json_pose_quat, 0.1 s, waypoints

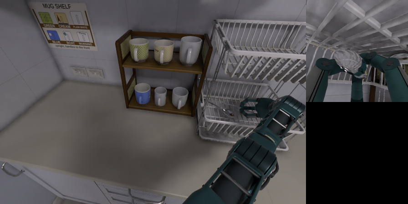R 619 -479 79, 71 25 -66, -12 96 23, 2, tips 0 -7 151, 10 6 152, -9 5 151. Base. Head -1 41. Camera 114 -2 573, 75 -2 -66, -2 -100 0
{"arm": {"position": [0.619, -0.479, 0.079], "rotation": [0.391, -0.011, 0.911, 0.132], "gripper": 0.002, "thumb": [0.000, -0.007, 0.151], "index": [0.010, 0.006, 0.152], "middle": [-0.009, 0.005, 0.151]}, "base": [0.000, 0.000, 0.000], "head": [-0.023, 0.722]}

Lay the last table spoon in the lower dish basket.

{"arm": {"position": [0.619, -0.479, 0.080], "rotation": [0.389, -0.016, 0.912, 0.131], "gripper": 0.006, "thumb": [0.000, -0.009, 0.151], "index": [0.011, 0.007, 0.152], "middle": [-0.012, 0.007, 0.151]}, "head": [-0.016, 0.723]}
